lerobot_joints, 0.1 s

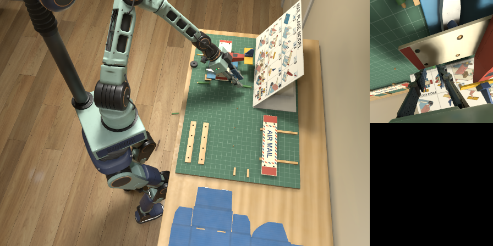R joints -54 47 -51 118 17 5 42, 586 -9 925, 51 -39 -77, 60 80 0, 32. Torso joints 377. Base. Camera -35 -756 2176, 21 45 -87, 90 -44 -1
{"j1.pos": -54.4, "j2.pos": 47.0, "j3.pos": -50.8, "j4.pos": 117.8, "j5.pos": 17.4, "j6.pos": 5.1, "j7.pos": 41.7, "grip.pos": 23, "t1.pos": 377.4, "forward.pos": 0.0, "left.pos": 0.0, "turn_left.pos": 0.0}

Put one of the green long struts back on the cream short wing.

{"j1.pos": -53.6, "j2.pos": 48.1, "j3.pos": -49.9, "j4.pos": 116.8, "j5.pos": 17.6, "j6.pos": 4.9, "j7.pos": 41.9, "grip.pos": 23, "t1.pos": 377.4, "forward.pos": -0.2, "left.pos": -0.2, "turn_left.pos": 0.0}
